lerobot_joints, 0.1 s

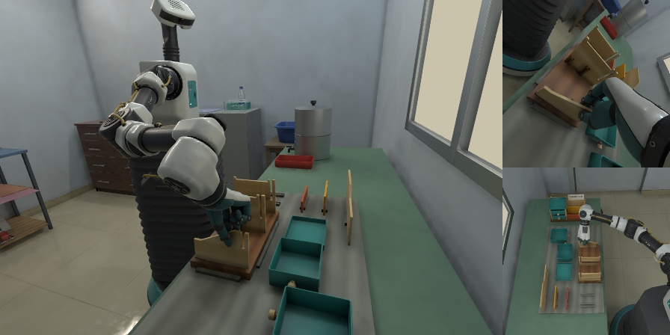R joints 24 65 61 96 -99 -105, 374 -589 99, 13 -3 -99, 16 99 -1, 1, tips 15 37 124, 23 53 126, 7 53 125, -10 38 59, -21 38 54. Torso joints 308. Base. Camera 508 -1025 411, -17 93 -32, 99 16 -5
{"j1.pos": 23.8, "j2.pos": 65.3, "j3.pos": 61.1, "j4.pos": 96.5, "j5.pos": -99.2, "j6.pos": -104.6, "grip.pos": 1, "thumb_x.pos": 15.4, "thumb_y.pos": 36.9, "thumb_z.pos": 124.2, "index_x.pos": 23.4, "index_y.pos": 52.9, "index_z.pos": 125.8, "middle_x.pos": 6.6, "middle_y.pos": 52.7, "middle_z.pos": 124.7, "ring_x.pos": -9.5, "ring_y.pos": 37.9, "ring_z.pos": 59.1, "little_x.pos": -20.6, "little_y.pos": 37.8, "little_z.pos": 53.7, "t1.pos": 308.4, "forward.pos": 0.0, "left.pos": 0.0, "turn_left.pos": 0.0}

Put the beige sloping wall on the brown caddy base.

{"j1.pos": 18.7, "j2.pos": 67.6, "j3.pos": 63.6, "j4.pos": 100.7, "j5.pos": -94.6, "j6.pos": -105.8, "grip.pos": 0, "thumb_x.pos": 17.3, "thumb_y.pos": 54.3, "thumb_z.pos": 118.0, "index_x.pos": 21.3, "index_y.pos": 43.5, "index_z.pos": 122.0, "middle_x.pos": 5.7, "middle_y.pos": 44.9, "middle_z.pos": 120.7, "ring_x.pos": -9.8, "ring_y.pos": 38.4, "ring_z.pos": 59.3, "little_x.pos": -20.0, "little_y.pos": 37.8, "little_z.pos": 54.0, "t1.pos": 308.4, "forward.pos": 0.0, "left.pos": -0.1, "turn_left.pos": 0.0}
